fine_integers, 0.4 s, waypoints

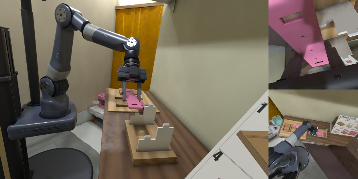R 335 -417 134, -17 -54 -82, 96 -28 -1, 44. Base. Camera 119 -808 301, 47 83 -28, 88 -46 13
33515,-41719,13450,21652,16247,-6854,4400,0,0,0

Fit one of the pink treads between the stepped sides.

32678,-44625,13308,21603,16215,-6880,3412,3,3,-1
